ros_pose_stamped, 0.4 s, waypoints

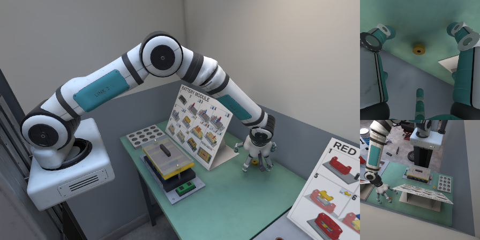R 728 -132 62, 32 34 -88, -4 94 35, 140, tips 0 -75 147, 76 -25 147, 46 64 147, -47 65 147, -75 -25 147. Base. Camera 161 -600 656, 38 78 -49, 87 -48 -10
pose: {position: {x: 0.7275, y: -0.1318, z: 0.0617}, orientation: {x: 0.008, y: 0.970, z: 0.178, w: 0.163}}
gripper: {position: 0.1397}
thumb: {thumb_x: 0.0000, thumb_y: -0.0747, thumb_z: 0.1470}
index: {index_x: 0.0760, index_y: -0.0248, index_z: 0.1473}
middle: {middle_x: 0.0464, middle_y: 0.0640, middle_z: 0.1471}
ring: {ring_x: -0.0468, ring_y: 0.0645, ring_z: 0.1470}
little: {little_x: -0.0754, little_y: -0.0246, little_z: 0.1470}
base: {forward: 0.0000, left: 0.0000, turn_left: 0.000}

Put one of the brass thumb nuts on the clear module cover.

pose: {position: {x: 0.7246, y: -0.1298, z: 0.0578}, orientation: {x: -0.072, y: 0.979, z: 0.131, w: 0.136}}
gripper: {position: 0.1143}
thumb: {thumb_x: 0.0000, thumb_y: -0.0680, thumb_z: 0.1471}
index: {index_x: 0.0599, index_y: -0.0200, index_z: 0.1472}
middle: {middle_x: 0.0369, middle_y: 0.0502, middle_z: 0.1470}
ring: {ring_x: -0.0363, ring_y: 0.0502, ring_z: 0.1470}
little: {little_x: -0.0596, little_y: -0.0197, little_z: 0.1470}
base: {forward: 0.0000, left: -0.0002, turn_left: 0.000}
